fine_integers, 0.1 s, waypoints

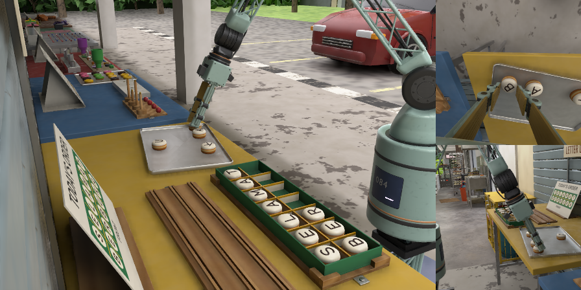R 634 -526 45, 42 -5 -91, 12 99 0, 48. Camera 1198 912 532, -39 -85 -36, -91 42 -1
63427,-52612,4523,1658,27006,-337,4751

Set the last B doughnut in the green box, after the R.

63430,-52620,5769,1650,27009,-339,4721
